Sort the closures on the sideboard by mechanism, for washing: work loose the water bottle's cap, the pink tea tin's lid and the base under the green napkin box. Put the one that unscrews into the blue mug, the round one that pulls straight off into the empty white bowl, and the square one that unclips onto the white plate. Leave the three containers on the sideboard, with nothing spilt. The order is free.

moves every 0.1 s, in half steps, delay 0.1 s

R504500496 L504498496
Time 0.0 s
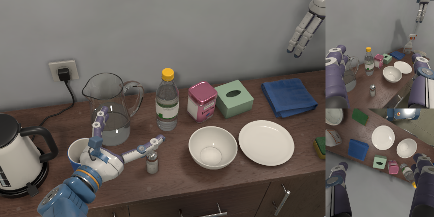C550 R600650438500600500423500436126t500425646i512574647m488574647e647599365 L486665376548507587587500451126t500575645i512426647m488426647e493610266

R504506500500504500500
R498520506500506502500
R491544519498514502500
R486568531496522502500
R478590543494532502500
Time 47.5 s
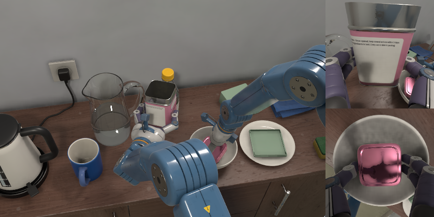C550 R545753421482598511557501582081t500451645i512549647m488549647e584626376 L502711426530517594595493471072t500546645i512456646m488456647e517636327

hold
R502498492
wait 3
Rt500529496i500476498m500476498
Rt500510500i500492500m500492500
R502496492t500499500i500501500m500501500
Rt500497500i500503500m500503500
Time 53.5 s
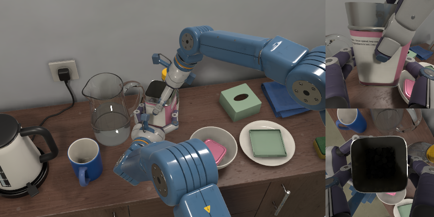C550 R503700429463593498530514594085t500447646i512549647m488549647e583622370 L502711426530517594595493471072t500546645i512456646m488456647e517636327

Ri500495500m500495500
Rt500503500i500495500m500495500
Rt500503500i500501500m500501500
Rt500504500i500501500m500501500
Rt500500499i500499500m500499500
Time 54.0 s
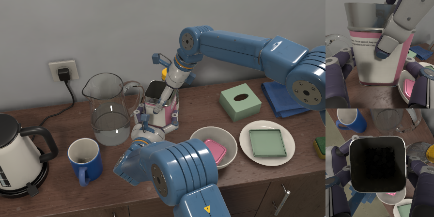C550 R503700429463593498530514594078t500451646i512546647m488546647e583622370 L502711426530517594595493471072t500546645i512456646m488456647e517636327

Rt500508500i500490500m500490500
Rt500518499i500482499m500482499
Rt500525497i500478498m500478498
hold
Rt500526496i500478497m500478497
hold
Rt500525496
hold
Lt500470495i500524497m500524497
Lt500490500i500508500m500508500
L506496496t500501500i500499500m500499500
Lt500503500i500497500m500497500
Lt500505500i500495500m500495500
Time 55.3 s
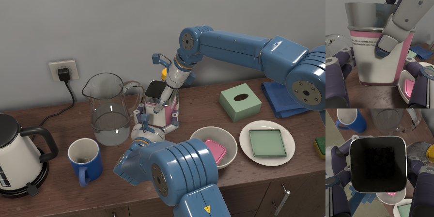C550 R503700429463593498530514594073t500454645i512544647m488544647e583622370 L502711426530517594595493471076t500548645i512454647m488454647e517635327

Lt500515500i500485500m500484500
Li500487500m500487500
Lt500508500i500491500
hold
hold
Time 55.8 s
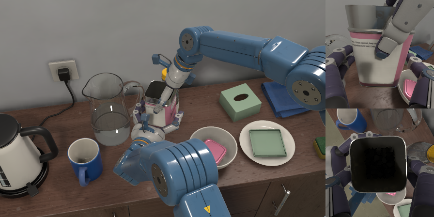C550 R503700429463593498530514594073t500454645i512544647m488544647e583622370 L502711426530517594595493471104t500561646i512440647m488440647e517635327

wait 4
L504496494
hold
L503496490
L501492478
L494486464
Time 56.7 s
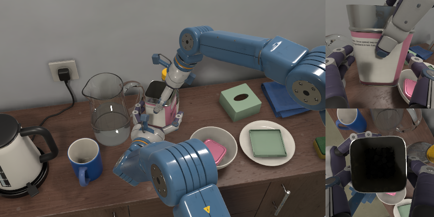C550 R503700429463593498530514594073t500454645i512544647m488544647e583622370 L501711425530517594595493471104t500561646i512440647m488440647e517635327

R508498492 L487480443
R514500491 L482476427
R532506494502500500500 L482476427500500500500
R552512497502502500500 L487480439
R572520506502506500500 L494484458
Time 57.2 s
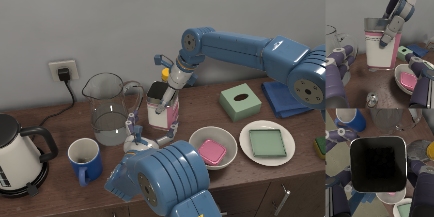C550 R506701429463593499530513595073t500454645i512544647m488544647e585620370 L497706412530517594595493471104t500561646i512440647m488440647e511627319

R589526517502508500500 L499490476
R590528531502512500500
R586530543504516500500
R575532558506522500500
R566534569506526500500
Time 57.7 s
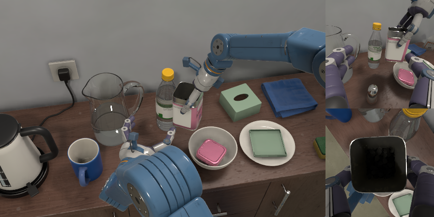C550 R526709436463593504538512592073t500454645i512544647m488544647e596614374 L496705406530517594595493471104t500561646i512440647m488440647e508624314

R554540575508530498500
R544546580508532498500
R534554578510536497500
R528560577510538499500
R524566567510538499500
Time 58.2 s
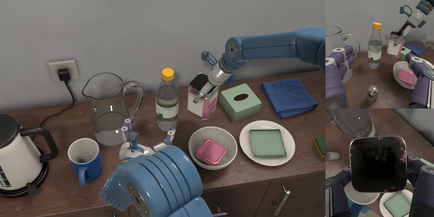C550 R539720456466592518561506579073t500454645i512544647m488544647e602621386 L496705406530517594595493471104t500561646i512440647m488440647e508624314

R521570557510536499500
R518570539508530498500
R513562525506520500500
R509550512504512500500
R506536502
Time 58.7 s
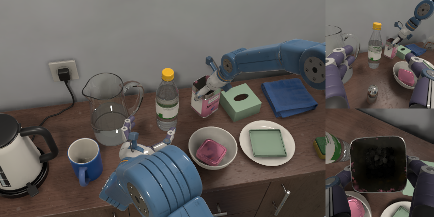C550 R543738470474591532579502561073t500454645i512544647m488544647e599635394 L495705406530517594595493471104t500561646i512440647m488440647e508624314

R504522496
R504512494502500500500
hold
hold
hold
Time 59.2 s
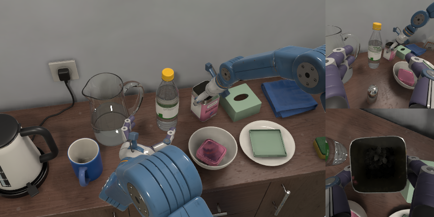C550 R543745471474591533581501559073t500454645i512544647m488544647e597639395 L495705406530517594595493471104t500561646i512440647m488440647e508624314

hold
hold
hold
R504496498
hold
hold
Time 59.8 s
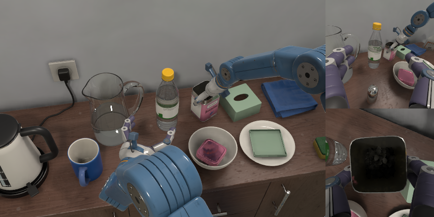C550 R543745471474591533581501559073t500454645i512544647m488544647e597639396 L495705406530517594595493471104t500561646i512440647m488440647e508624314

hold
Rt500513499i500489499m500489499
Rt500501500i500500501m500500501
R506494496t500498500i500502500m500502500
Rt500496500i500504500m500504500
Rt500490500i500510499m500510499
Rt500484499i500516499m500516499
R504498498t500488500m500513500
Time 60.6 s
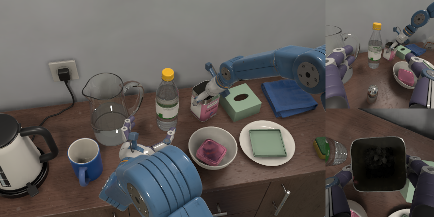C550 R543744471474591533581501559084t500448645i512549647m488549647e597639395 L495705406530517594595493471104t500561646i512440647m488440647e508624314

Ri500508500
Ri500502500m500502500
hold
hold
hold
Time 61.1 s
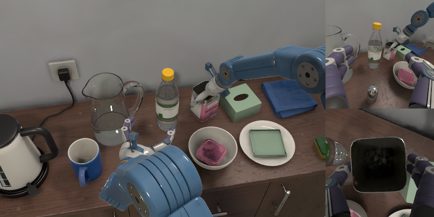C550 R543744471475591533581501559108t500437645i512562647m488562647e597639395 L495705406530517594595493471104t500561646i512440647m488440647e508624314

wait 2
R506494496
R506492496
R508482492
R511468485
R517450481
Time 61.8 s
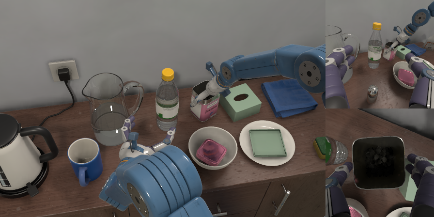C550 R543742470475591533581501559108t500436645i512562647m488562647e597638395 L495705406530517594595493471104t500561646i512440647m488440647e508624314

R521438475500498500500
R519430475494492498500
R511430477486482499500
R501438484480468503500
R491450490474454509500
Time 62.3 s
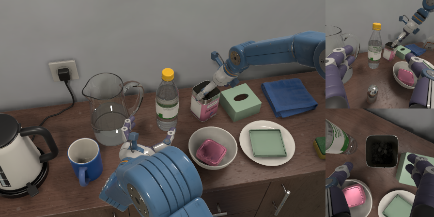C550 R546726465472593525575505566108t500436645i512562647m488562647e604626391 L496704406530517594595493471104t500561646i512440647m488440647e508624314

R488460495475444519500
R486470497480440531500
R486480497490442543500
R486490493499448550500
R483496491509454556500
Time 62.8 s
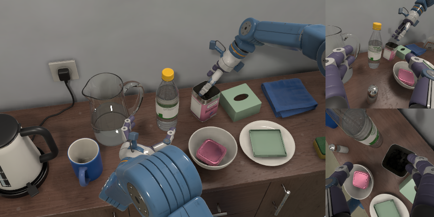C550 R541718463446584491531530590108t500436645i512562647m488562647e610633399 L495705406530517594595493471104t500561646i512440647m488440647e508624314

R482504493519460561500
R480512493527468561500
R476520493533476560500
R473524489533482554500
R477526489528488543500
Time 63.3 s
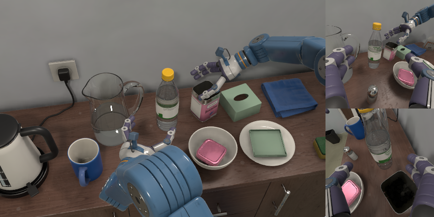C550 R533721462415550482488514598108t500436645i512562647m488562647e614646405 L496705406530517594595493471104t500561646i512440647m488440647e508624314

R483518491520494529500
R496508492511498513500
hold
hold
hold
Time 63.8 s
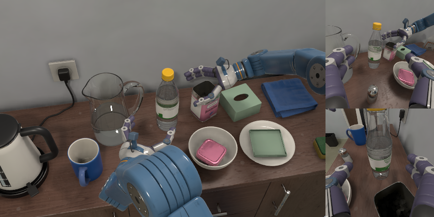C550 R529724461408537483482500598108t500436645i512562647m488562647e612654407 L495705406530517594595493471104t500561646i512440647m488440647e508624314

R498502492t500505500i500498500m500499500
R485508489498500500500t500513501i500492501m500492501
R471516484t500505501i500497501m500498501
R461522480498500498500t500512501i500491501m500491501
R455526476498502498500t500498500i500498500m500499500
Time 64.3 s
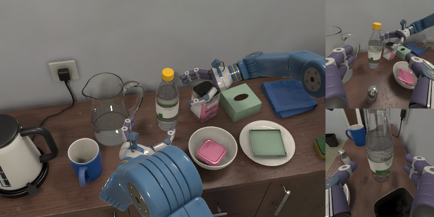C550 R524726460409536483482501598096t500445646i512557647m488558648e609656406 L496705406530517594595493471104t500561646i512440647m488440647e508624314

R452530473496502498500t500508500i500491500m500492500
R458530472t500493499i500504499m500503499
R466530472496500498500m500504499
R479526473
R491522472
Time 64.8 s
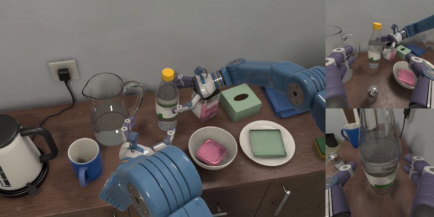C550 R511732458409537482481501598096t500443646i512556647m488556647e600664404 L495705406530517594595493471104t500561646i512440647m488440647e508624314

R501518474
hold
hold
hold
hold
Rt500507500i500495500m500496500 Lt500493500i500505500m500505500
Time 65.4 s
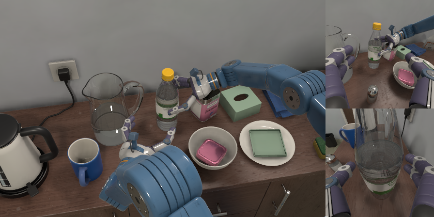C550 R509732458408536483482500598099t500441646i512557647m488558647e598667403 L496705406530517594595493471104t500561646i512440647m488440647e508624314

R515516475492500496500 Lt500486500i500511500m500511500
Ri500495500m500496500 Lt500488500i500511500m500512500
Rt500501500i500495500m500496500 Li500511500m500510500
Ri500495500m500496500 Lt500497500i500504500m500505500
R516518471t500501500i500495500m500495500 Lt500499500i500499500m500500499
